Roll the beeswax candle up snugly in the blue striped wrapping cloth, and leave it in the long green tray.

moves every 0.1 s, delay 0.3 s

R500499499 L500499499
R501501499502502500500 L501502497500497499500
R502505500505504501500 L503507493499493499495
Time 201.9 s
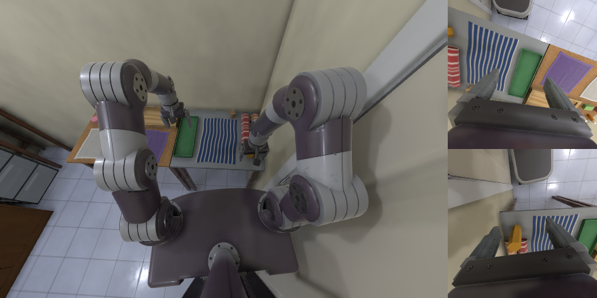C560 R534662331500600501401500489094e541544298 L445651367500600499401500490094e450551313

R504509501508507502500 L505511489498489498500
R506512502511510502500 L507515485497485497497
R507513502512511502500 L507517484497483496500
R506513501512511503500e505515485 L507517485497483496500e499502502
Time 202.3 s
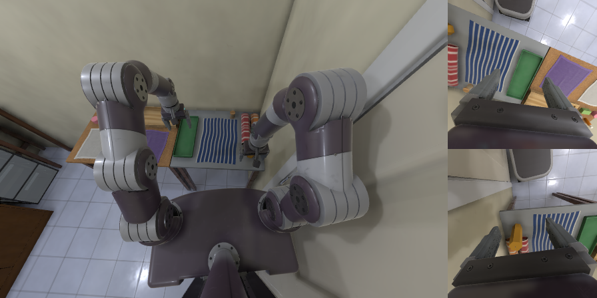C560 R535665332498600509400499497094e541544298 L447655364502600497402502478086e450551313

R504513501512511504500e506519479 L507516485497483496500e498504505
R506513501512511504500 L507516485497483496500
R508513502512511502500e502513502 L506516486498483497495
R509515502512511500500e498512515 L506516487498484497500
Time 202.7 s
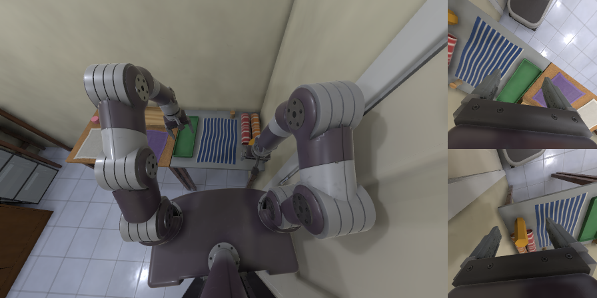C560 R537670333496597524401493511094e543550294 L450661359508600495410505457086e449552314

R511518502510510497500e494516525 L506516487497483496497
R513521500507510492500e487520531 L507516487497483496500
R513519499504508489500e482521530 L507515486497483496500
R512516498503506490500 L506515486497483496500
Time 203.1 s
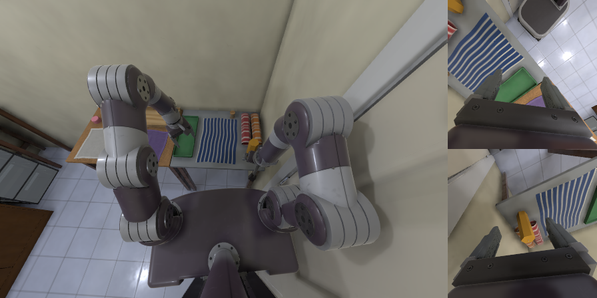C560 R541677335500592540404489525094e542556299 L453669354515599494424507435078e448555317

R507509498503504494500 L506515486497483496495
R503503499 L507515486497483496500
L506512489498487497500
R500500499 L502505495499494499500
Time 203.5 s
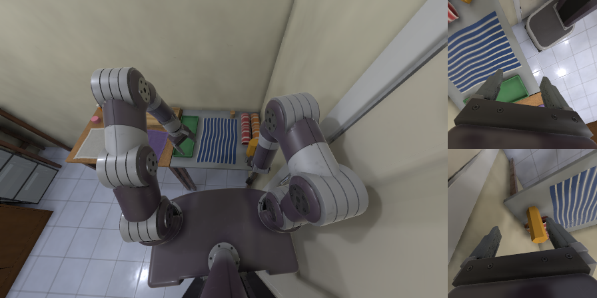C560 R545684334515588544406499534094e537564307 L456675348522597494443507418073e447557318

hold
L500499499
hold
hold
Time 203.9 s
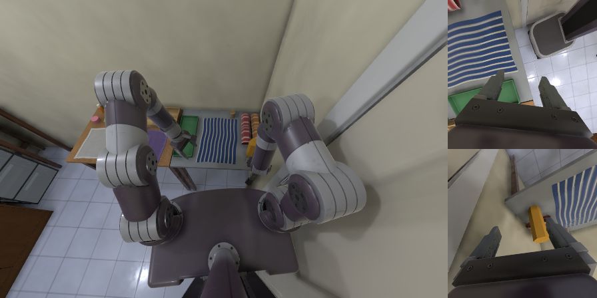C560 R545684334516588544406500534094e536564308 L457679345525597494454507412073e446559319

hold
R500498498 L501498499
hold
L501499498
hold
L500499499
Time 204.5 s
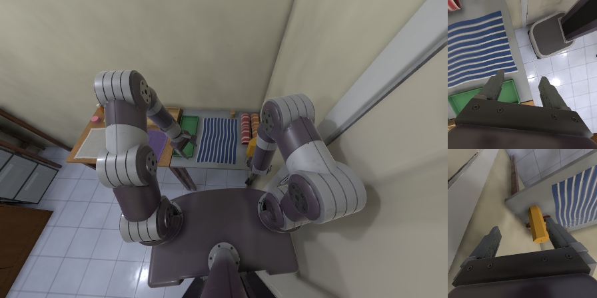C560 R545684334516588544406499534094e536564307 L457678345525597494454507412073e447559319

hold
B507505494
B519514485
B532523474
R496501504499500499500 B541529467
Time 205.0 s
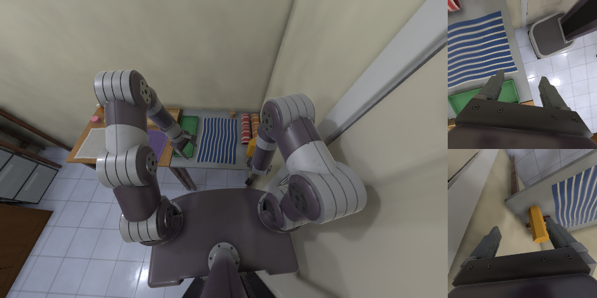C560 R545684335516588545406499534094e535564308 L457678346525597495454507412073e446559320

B546532463
R499500502 B546532464
B541528467
B532521474
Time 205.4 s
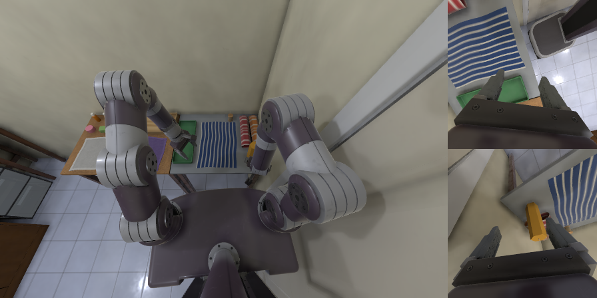C560 R545684334516588544406500534094e536564308 L457679345525597495454507412073e447559319

B519513484
L504497496501500500500
hold
hold
